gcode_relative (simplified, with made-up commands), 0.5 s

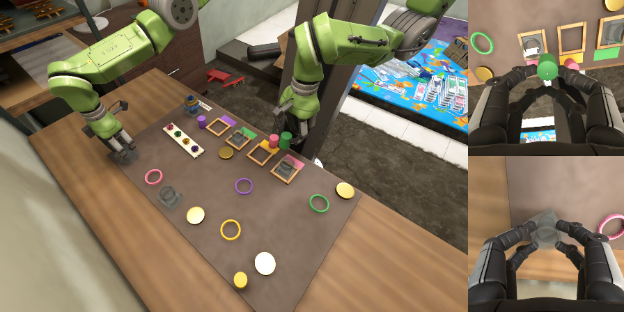R 636 -296 69, 0 0 -100, -13 99 0, 28, tips 18 -22 147, 18 23 147, -18 22 147, -18 -21 147. L 298 122 152, 0 1 -100, -18 -98 -1, 25, tips 18 22 146, 18 -19 146, -18 -5 146, -18 6 146. Base. Camera 697 276 606, -42 -40 -81, -66 75 -3

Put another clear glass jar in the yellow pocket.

T1 G91 G1 X0.3 Y-0.1 Z-0.2 A0.0 B0.0 C0.0 S8.8
T1 M100 (thumb) 0.1 7.4 -2.5
T1 M100 (index) 0.0 -11.2 -3.6
T1 M100 (middle) 0.0 -10.7 -3.5
T1 M100 (ring) 0.0 11.7 -4.5
T2 G91 G1 X13.5 Y-109.2 Z-9.8 A0.0 B0.0 C0.0 S10.6
